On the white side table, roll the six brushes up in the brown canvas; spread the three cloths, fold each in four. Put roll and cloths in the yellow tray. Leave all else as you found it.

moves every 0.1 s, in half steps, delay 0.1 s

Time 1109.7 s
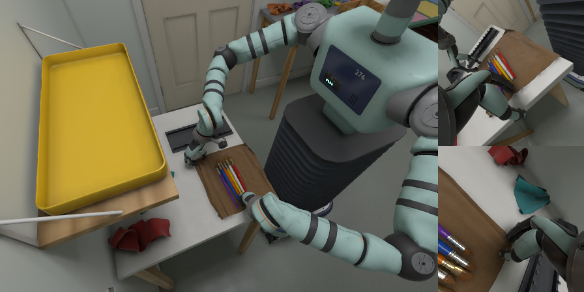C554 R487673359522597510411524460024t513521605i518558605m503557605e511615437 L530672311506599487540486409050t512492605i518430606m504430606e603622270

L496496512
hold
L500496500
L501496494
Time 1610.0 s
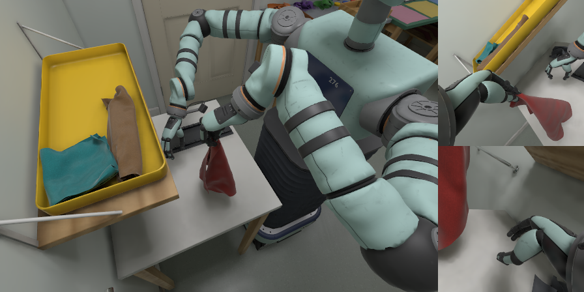C554 R470649351515594468442483420038t513514604i517565606m503565605e488593455 L501595323497600509596500528000t514461605i523458605m505459606e561571263

hold
hold
hold
hold
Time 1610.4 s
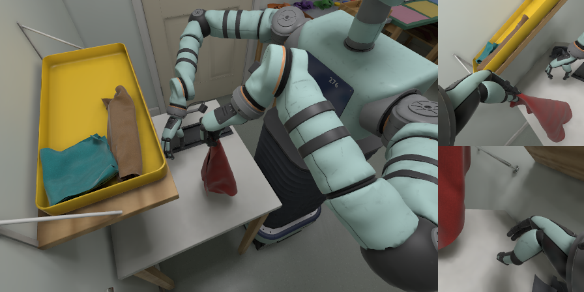C554 R470649351515594468442483420038t513514604i517565606m503565605e488593455 L501595323497600509596500528000t514461605i523458605m505459606e561571263

hold
hold
hold
hold
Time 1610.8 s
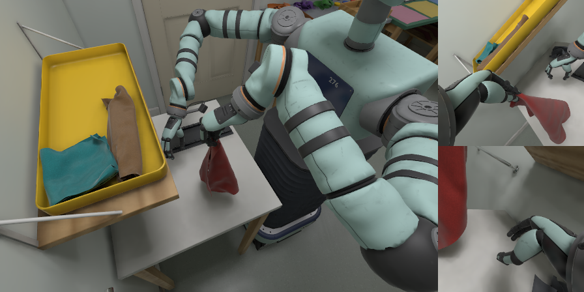C554 R470649351515594468442483420038t513514604i517565606m503565605e488593455 L501595323497600509596500528000t514461605i523458605m505459606e561571263

hold
hold
hold
hold
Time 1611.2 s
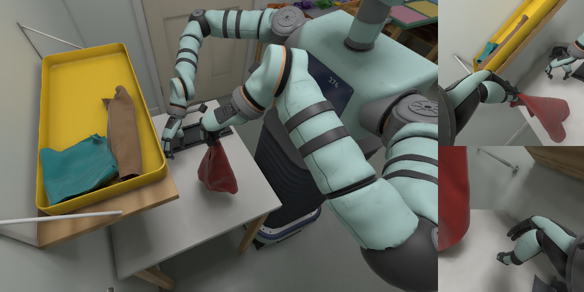C554 R470649351515594468442483420038t513514604i517565606m503565605e488593455 L501595323497600509596500528000t514461605i523458605m505459606e561571263

hold
hold
hold
hold
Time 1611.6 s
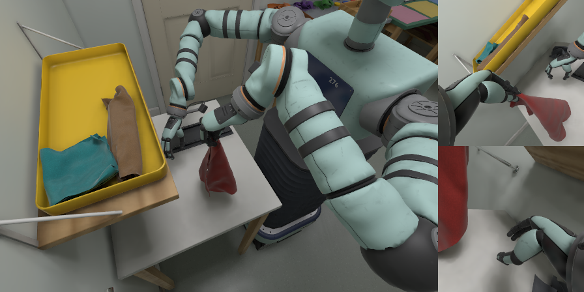C554 R470649351515594468442483420038t513514604i517565606m503565605e488593455 L501595323497600509596500528000t514461605i523458605m505459606e561571263

hold
hold
hold
hold
